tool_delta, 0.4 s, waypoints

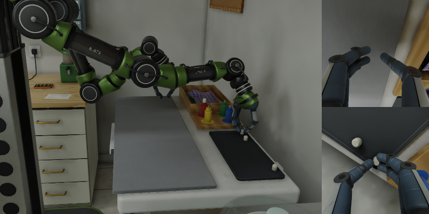R 331 485 1123, 0 100 0, -78 1 62, 5, tips 0 -12 146, 12 11 147, -12 10 146. L 26 433 1379, 0 100 0, 99 0 13, 19, tips 0 18 145, 12 -17 146, -12 -17 146. Base. Camera 513, 1 34 94, 100 -2 0

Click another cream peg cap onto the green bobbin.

R501500485499500499495t500504498i500496498m500497499 L500500499500500500501t500500500i500500500m500500500 B500501500
